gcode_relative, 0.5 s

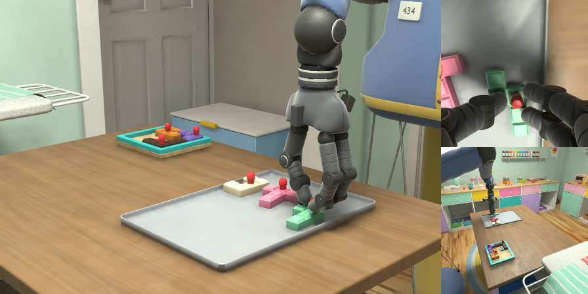R 690 156 45, 1 0 -100, 4 100 0, 16, tips 0 -20 177, 15 19 178, -15 19 178. Camera 1444 832 408, -62 -74 -27, -77 64 -1

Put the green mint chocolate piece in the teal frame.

G91 G1 X-0.1 Y0.3 Z0.0 A0.0 B0.0 C0.0 S5.0
M100 (thumb) 0.0 6.9 0.0
M100 (index) 0.0 -6.1 0.2
M100 (middle) 0.0 -6.3 -0.2
